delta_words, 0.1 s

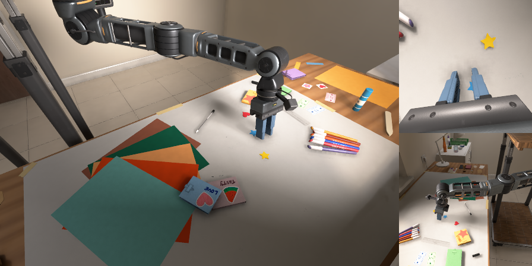R 206 450 451, 7 97 -23, -83 -7 -55, 28. Camera 468, -1 71 71, 100 2 0

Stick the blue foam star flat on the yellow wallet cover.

R left 4 up 10 away 3 tipaway 3 cw 2 open 18
